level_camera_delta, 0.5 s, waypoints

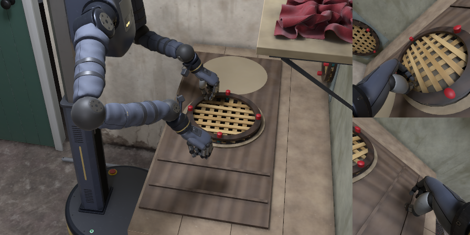R 75 1159 1210, 0 100 0, 98 0 -20, 14, tips 15 26 124, 15 67 126, 6 43 74, -10 40 66, -21 39 60. L 127 1214 1616, 0 100 0, -98 0 20, 0, tips 15 -38 124, 16 -56 125, 6 -44 74, -10 -40 66, -22 -39 59. Base. Camera 1285, 0 63 77, 100 1 0

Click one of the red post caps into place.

R500500500500500500501t500500500i500500500m500500500r500500499l500500500 L503514503501499500501t500500500i500499500m500500500r500500500l500500500 B500500500
